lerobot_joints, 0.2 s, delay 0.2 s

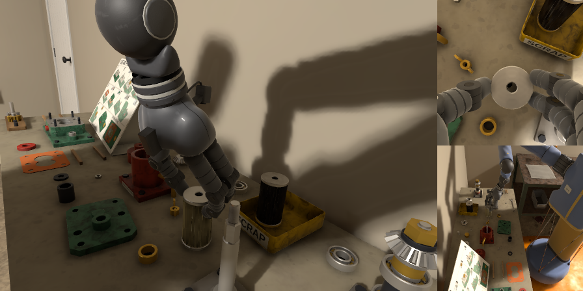R joints 120 56 -123 135 -71 -17 -96, 644 -323 948, 38 -7 -92, -15 -99 1, 43, tips 0 -33 176, 15 32 178, -15 33 178. Torso joints 645. Base. Camera 330 -503 1163, 85 40 -34, 44 -89 7
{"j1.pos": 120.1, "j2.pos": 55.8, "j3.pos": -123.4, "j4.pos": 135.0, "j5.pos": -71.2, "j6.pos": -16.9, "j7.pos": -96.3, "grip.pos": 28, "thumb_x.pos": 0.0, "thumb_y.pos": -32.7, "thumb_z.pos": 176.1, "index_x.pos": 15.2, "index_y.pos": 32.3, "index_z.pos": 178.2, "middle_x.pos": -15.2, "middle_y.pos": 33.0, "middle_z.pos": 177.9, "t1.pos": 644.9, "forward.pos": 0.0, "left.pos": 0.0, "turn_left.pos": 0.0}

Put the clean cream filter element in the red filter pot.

{"j1.pos": 124.9, "j2.pos": 56.1, "j3.pos": -121.6, "j4.pos": 136.6, "j5.pos": -73.0, "j6.pos": -13.9, "j7.pos": -97.1, "grip.pos": 19, "thumb_x.pos": 0.0, "thumb_y.pos": -24.0, "thumb_z.pos": 173.9, "index_x.pos": 15.2, "index_y.pos": 24.0, "index_z.pos": 176.2, "middle_x.pos": -15.2, "middle_y.pos": 25.3, "middle_z.pos": 176.1, "t1.pos": 645.6, "forward.pos": 0.0, "left.pos": 0.0, "turn_left.pos": 0.0}
